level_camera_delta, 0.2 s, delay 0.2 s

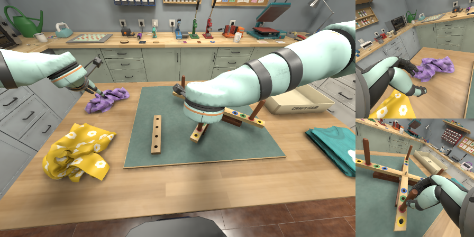R 96 302 292, -18 94 29, 83 -2 56, 14, tips 13 26 105, 20 54 105, 5 52 105. L -328 290 409, 19 90 40, 90 0 -43, 43, tips 12 -12 105, 20 -67 106, 5 -67 105. Base. Head -5 37. Camera 455, 1 74 68, 100 -2 0

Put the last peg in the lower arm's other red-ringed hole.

R500500500500500500501t500499500i500501500m500501500 L500500500500500500501i500499500m500499500 B500500500 E500499
